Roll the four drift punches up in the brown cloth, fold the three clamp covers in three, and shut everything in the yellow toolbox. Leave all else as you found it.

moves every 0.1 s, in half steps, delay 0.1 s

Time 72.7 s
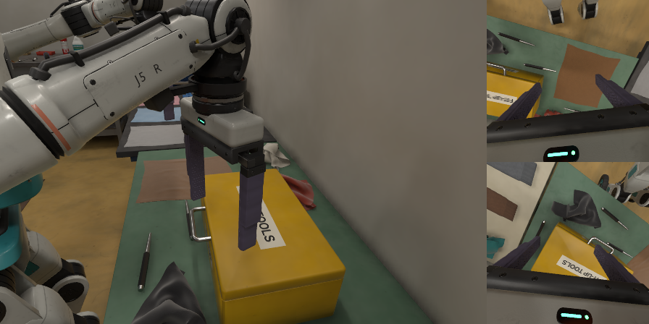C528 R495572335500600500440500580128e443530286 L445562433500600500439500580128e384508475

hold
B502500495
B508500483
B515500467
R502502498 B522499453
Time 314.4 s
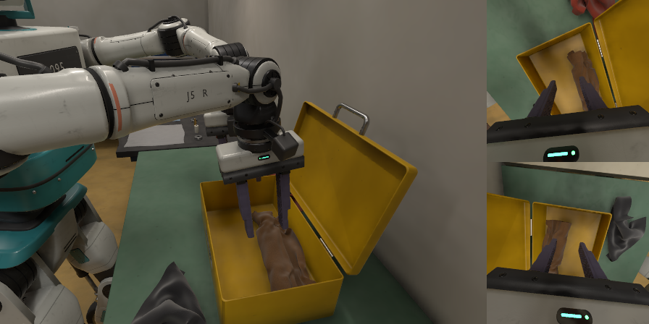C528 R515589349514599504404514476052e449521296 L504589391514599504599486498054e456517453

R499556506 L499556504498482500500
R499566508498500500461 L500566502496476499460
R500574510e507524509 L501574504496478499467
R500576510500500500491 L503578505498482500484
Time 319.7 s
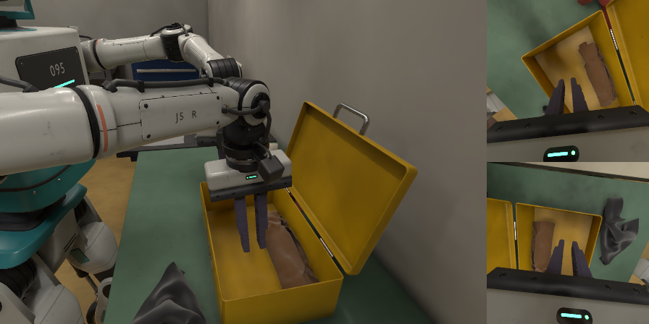C528 R508595344510600502403510476018e447523293 L496595390509600502599492487020e457520456

R457486451499500506505 L456486473501534506503
R455488449499500506500 L454488471501532506500
R455490449499500506500 L456490471501532506500
R453494448499500506500 L458494471501534504500
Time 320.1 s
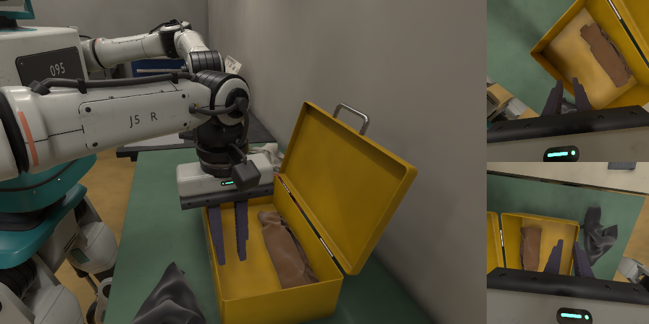C528 R498592333506600501403506476023e439522283 L486592384505600501592495462023e457518454

R453500450499500506505 L458498469501534504505
R451508452 L458506469501532504500
R449516454499500504500 L459514467499532504500
R447526453e449506466 L461520466499532504500
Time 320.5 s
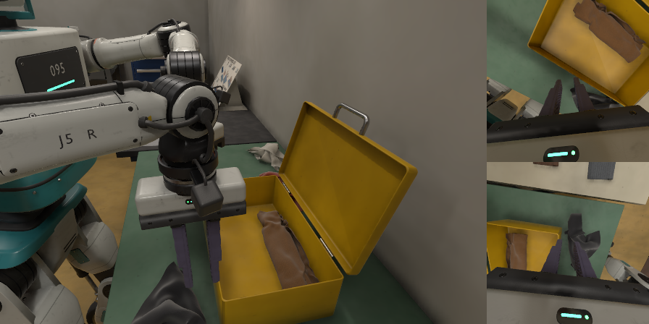C528 R487592322503600501403504476028e429524274 L477592377503600501580498440028e456519450

R447532453497500504503e448510468 L463526464499532504503
R448534457 L467528465500528502500
R454538460499500504500 L472530469500526502500
R464532470 L479526477500520502500
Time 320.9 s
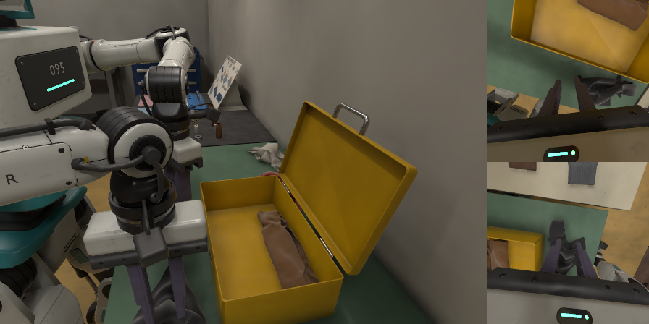C528 R475600312502600500403502476031e417527266 L469598370501600501563500423031e456522444

R475522480 L485518481498514500500
R485512490 L491508491498508500500
L498502498
hold
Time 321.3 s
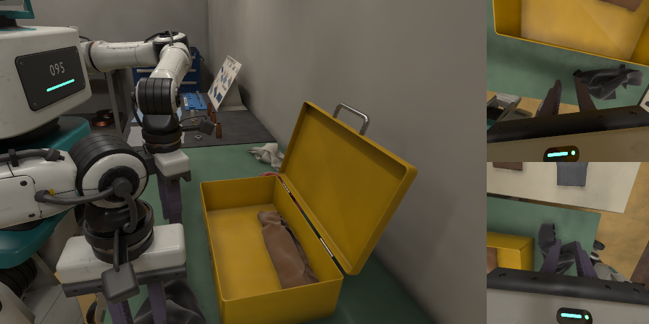C528 R471604308501600500403501476031e410529263 L466601366500600500556500417031e456524440

L500500500
hold
R498500502500506500500
R497502504500512500500
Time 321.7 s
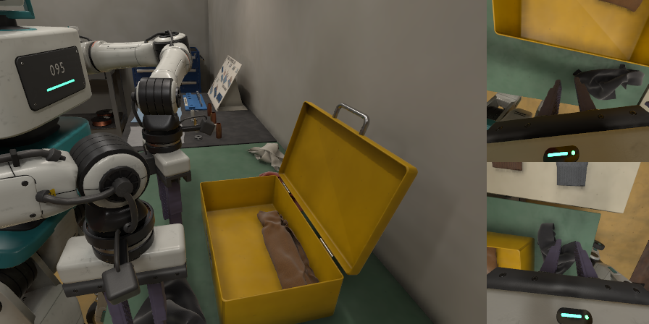C528 R471604308500600500403500477031e410529263 L466601366500600500556500417031e456524440

R495506505500518500500
R495508507500524500500
R493508509500528500500
R491510509500530500497
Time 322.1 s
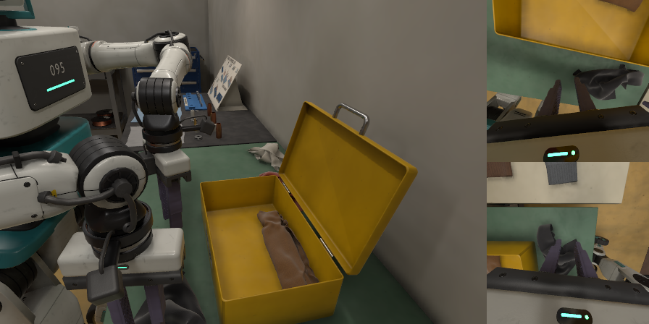C528 R470605309500600500400500492031e410530263 L466601366500600500556500417031e456524440

R491512509500532500500
R491514509500534500500
R492516511500532500500
R490516511500532500500
